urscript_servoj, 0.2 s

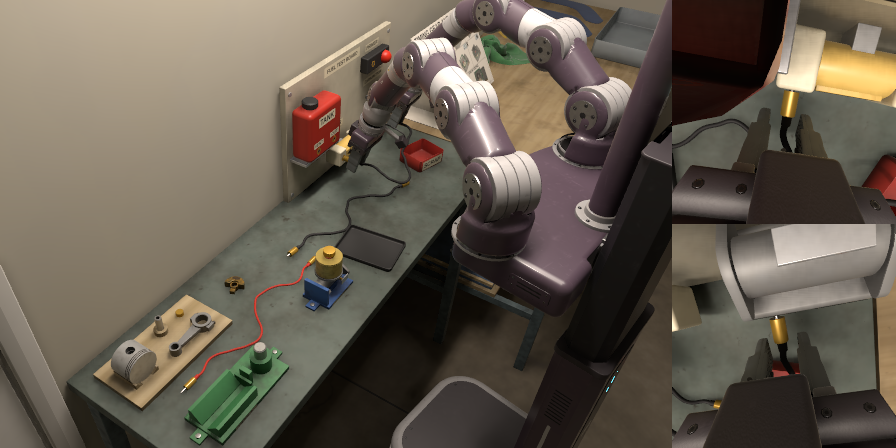R joints 10 58 12 70 13 26 -31, 615 -268 100, 28 5 -96, 18 -98 0, 30. L joints -29 67 5 66 -21 31 55, 575 -51 74, 28 5 -96, 17 -99 -1, 30. Torso joints 817. Base. Camera -262 957 959, 51 -57 -64, -73 -68 3
servoj([0.1782, 1.0037, 0.2091, 1.2169, 0.2199, 0.4512, -0.5430]) # right
rq_move(174) # right
servoj([-0.5074, 1.1661, 0.0949, 1.1454, -0.3595, 0.5389, 0.9679]) # left
rq_move(173) # left
set_torso([0.817])
set_base([0.000, 0.000, 0.0000])

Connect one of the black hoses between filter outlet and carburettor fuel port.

servoj([0.1786, 1.0016, 0.2098, 1.2189, 0.2210, 0.4502, -0.5439]) # right
servoj([-0.5078, 1.1636, 0.0959, 1.1482, -0.3602, 0.5375, 0.9691]) # left
